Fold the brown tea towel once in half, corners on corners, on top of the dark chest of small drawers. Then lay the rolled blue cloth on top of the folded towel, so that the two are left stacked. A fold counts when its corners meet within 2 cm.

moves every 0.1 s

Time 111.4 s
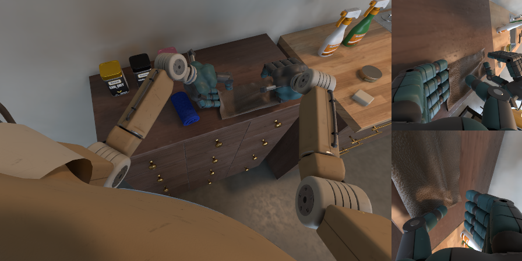C561 R585652397498570572478430568044t500462681i543532684m514532684r486532684l457532684e568604267 L528651382564572527574433501042t500535680i543468683m514468683r486468683l457468683e446619292

R500494501t500502500 L501496498
R500495500 L500496498
R499496499
L500498498
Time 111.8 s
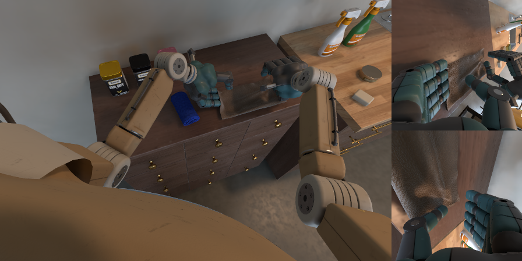C561 R585651397498570572478430568042t500464681i543532684m514532684r486532684l457532684e568603268 L528650382564572528574433501042t500535680i543467683m514467683r486467683l457467683e446618292

hold
hold
R501493496t500495500i500506500m500506500r500506500l500506500 L500499499496497501500
R501489493t500493500i500508500m500508500r500508500l500508500 L500501499492495503500
R502487485498499502500 L500502500489493504500
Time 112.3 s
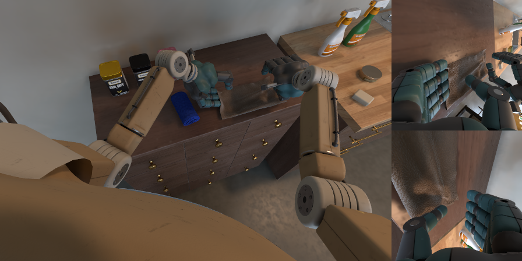C561 R585649397499570572478430568046t500463681i543535684m514535684r486535684l457535684e568604267 L528651382562574526575434506042t500535680i543467683m514467683r486467683l457467683e447618294

R502488476497499504500i500504500m500504500r500504500l500504500 L500503501488492505500
R503492469496498506500 L501503500491494504500
R502499465495497507500 L502502500495497502500
R502503465494496506500 L502502500496498501500
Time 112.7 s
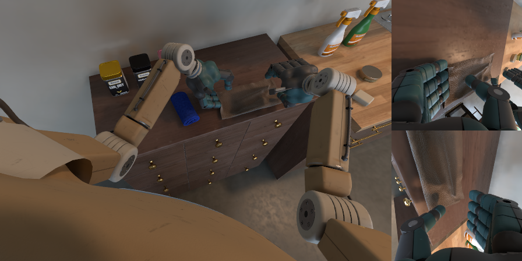C561 R586646384491573568482432571056t500458681i543540684m514540684r486540684l457540684e569609259 L528654383556581520577441523042t500535680i543467683m514467683r486467683l457467683e450616299

R503508466494495504500 L503501501498498501500
R503515471495493503500 L504502501499499501500
R504521475495492501500 L505502500
R503521483496493500500 L504501500
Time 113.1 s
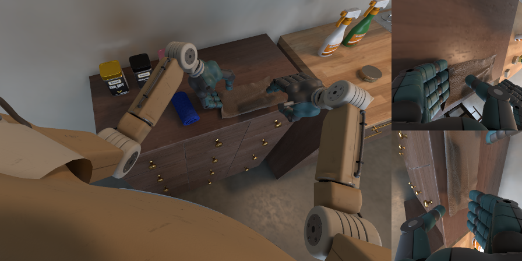C561 R587653372482578560478437574056t500457681i543540684m514540684r486540684l457540684e573612253 L529655384555582518577442526042t500535680i543468683m514468683r486468683l457468683e452615301

R502519490498495500500 L502501499
R500516495 L501502499
R499513497500499500500 L501503499
R499506498500499500500 Lm500499500l500499500
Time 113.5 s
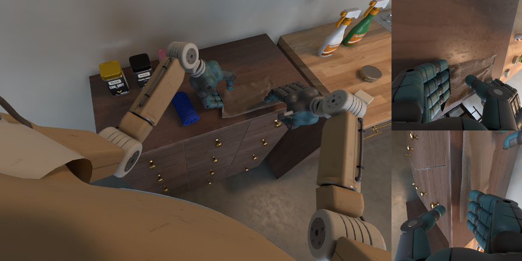C561 R587660370480579558474438574056t500457681i543540684m514540684r486540684l457540684e574612252 L530655384554582518578443526041t500535680i543469683m514469683r486469683l457469683e453615301

R500501499
hold
Lm500498501r500498501l500498501
hold
R500502499 Lm500497501r500497501l500497501
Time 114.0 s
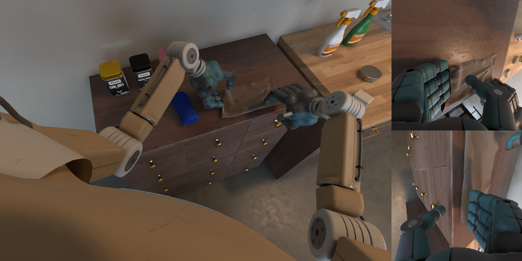C561 R587661370479579558473438574056t500457681i543540684m514540684r486540684l457540684e575612252 L530655384554582518578443526040t500535680i543469683m514469683r486469683l457469683e453615302

R500506499
R500506498 Lm500497501r500497501l500497501
R500503497
R500501495500501500500 Lm500496501r500496501l500496501
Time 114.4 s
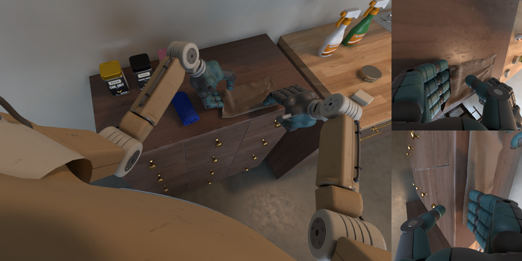C561 R587664370479579558473439574056t500457681i543540684m514540684r486540684l457540684e574612252 L530655384554582518578443526040t500535680i543469683m514469683r486469683l457469683e453615302

R501499493500503500500
R501499491500504500500 Li500499500
R501499491500504500500 Lm500496501r500496501l500496501
R500498492500503500500
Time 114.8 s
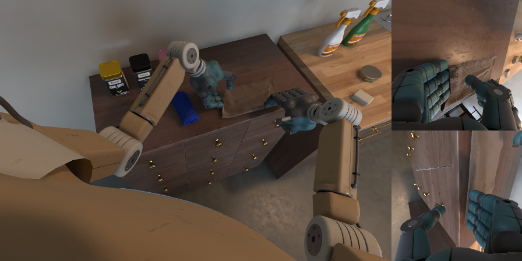C561 R588664367482579559477438576056t500457681i543540684m514540684r486540684l457540684e572614249 L530655385554582518578443526041t500535680i543469683m514468683r486469683l457469683e453615302

R501498493500503500500 Lr500496501l500496501
R501496495 Lm500496501
R500492498 Ll500495501
R500489499 Lr500495501
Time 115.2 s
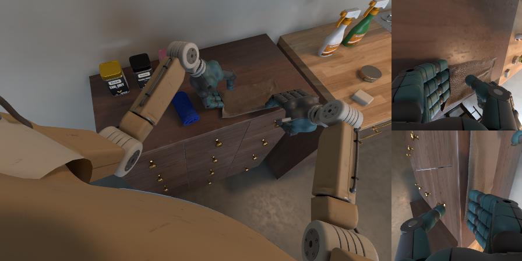C561 R588663365484579559480438576056t500457681i543540684m514540684r486540684l457540684e571615247 L530655385555582518578443526041t500535680i543468683m514468683r486468683l457468683e453615302

R500488499 Lm500495501
R500491499
hold
hold
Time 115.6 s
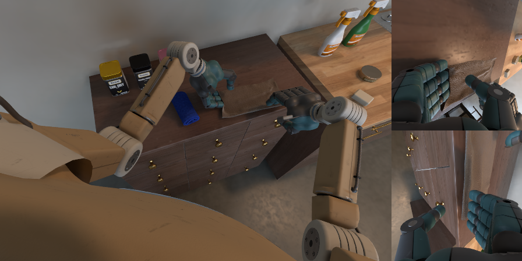C561 R588660365484579559479439576056t500457681i543540684m514540684r486540684l457540684e571615247 L530655385555582518578443526042t500535680i543468683m514468683r486468683l457468683e453615302

hold
R498501504500501500500 Lm500496502r500496502l500496502
R497505509
R497508507500501500500
R499508501
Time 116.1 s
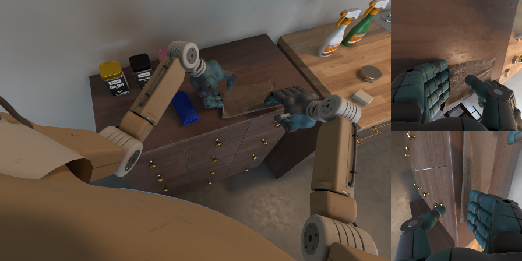C561 R587663368484579559480439577056t500457681i543540684m514540684r486540684l457540684e571614250 L531655385555582518578443526042t500535680i543468684m514468684r486468684l457468684e453615302

R500505497 Lm500496501
R500502497 Lr500496501
R501500495500502500500
R501499493500503500500
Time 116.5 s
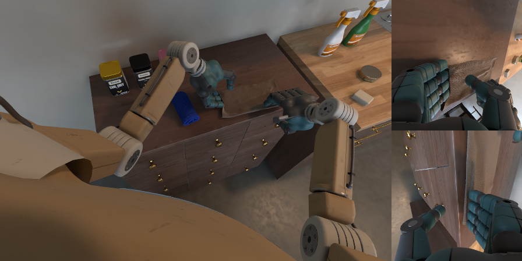C561 R588665367485579559481439577056t500457681i543540684m514540684r486540684l457540684e570615249 L530655385555582518578443526042t500535680i543468684m514468684r486468684l457468684e453615302

R500499492500503500500 Ll500496501
R500498493501503500500
R501496494500502500500
R501492497
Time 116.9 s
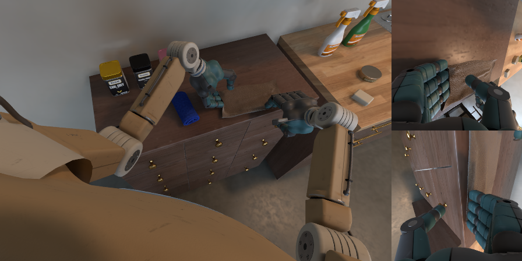C561 R588665365487579560485438577056t500457681i543540684m514540684r486540684l457540684e568616246 L530655385555582518578443526042t500535680i543468684m514468684r486468684l457468684e453615302

R500488499
R500487499 Lm500496500r500496500
R500490499 Ll500496500
hold
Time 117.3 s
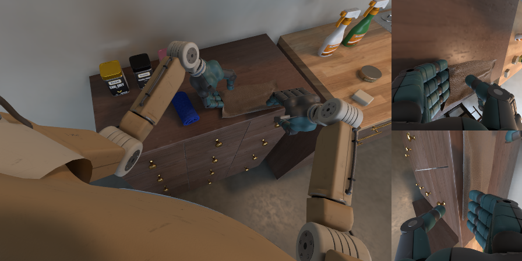C561 R588660365488579560484439577056t500457681i543540684m514540684r486540684l457540684e568616246 L531655385555582518578443526042t500535680i543468684m514468684r486468684l457468684e453615302

hold
hold
R505488498 L498500498r500496501l500496501
R512477498501501499500 L496498497
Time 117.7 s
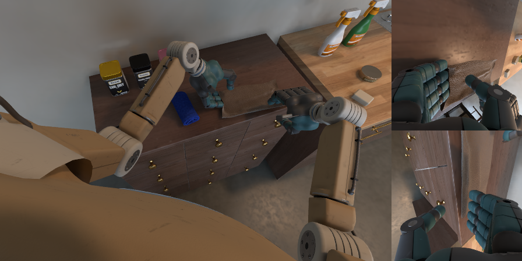C561 R590657364488579560485439577056t500457681i543540684m514540684r486540684l457540684e569616246 L530655384554582518578443526042t500535680i543467683m514467683r486467683l457467683e453615302

R521469500501502498500 L495496496
R527468501501503497500 L494495496
R533468503501504497500 L494495497m500501500r500501500l500499500
R535471505501504497500 L495495497m500502500r500502500l500502500
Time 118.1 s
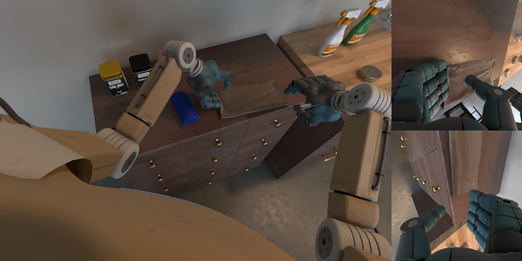C561 R600646365493578562486438577056t500457681i543540684m514540684r486540684l457540684e578614247 L528654384554582518578443526044t500535680i543465684m514465684r486465684l457465684e451615301

R537472507501504497500 L494495496
R537474507501505496500 L493495496
R538475507501505496500 L492495496
R537477507501505496500 L492494496
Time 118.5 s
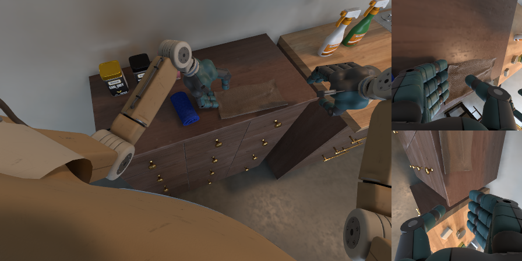C561 R618633369503578563488438577056t500457681i543540684m514540684r486540684l457540684e590608251 L524652382554582519578443526042t500535680i543467684m514467684r486467684l457467684e448616300

R532480506502504496500 L493494496
R524485505502503497500 L495494497
R513491502501502498500
hold
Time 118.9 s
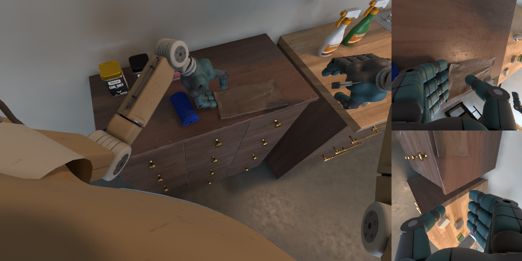C561 R627629371508577564489437577056t500457681i543540684m514540684r486540684l457540684e596603253 L523651382554582519578443526042t500535680i543467684m514467684r486467684l457467684e446616299

hold
hold
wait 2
R499499499
hold
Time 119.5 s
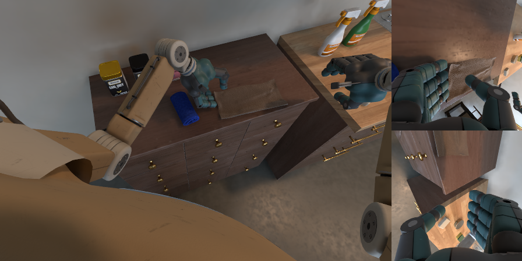C561 R627629371508577564489437577056t500457681i543540684m514540684r486540684l457540684e596604253 L523651382554582519578443526042t500535680i543467684m514467684r486467684l457467684e446616299

hold
hold
L500490497504506501500t500506500i500495500m500495500r500495500l500495500
L500482494509513503500t500512500i500489500m500489500r500489500l500489500
L499476492514519504500t500517500i500484500m500484500r500484500l500484500
